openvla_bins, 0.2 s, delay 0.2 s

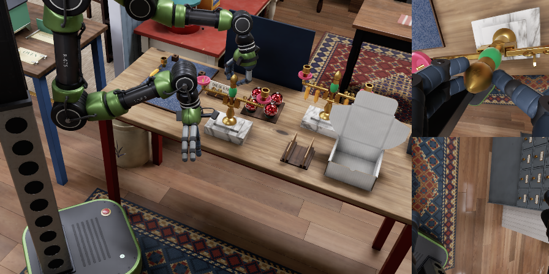R -36 51 1357, 6 100 4, -17 5 -98, 126, tips 0 -75 146, 12 74 147, -12 74 147. L 110 -218 1713, -28 57 78, 70 68 -24, 23, tips 0 20 145, 12 -20 146, -12 -20 146. Base. Camera 1221, 5 -75 -66

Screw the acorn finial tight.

128 128 128 128 128 128 255 128 128 128 128 128 128 128 128 128 127 128 128 124 196 189 17 128 128 128 128 129 128 128 128 128 128 128 128
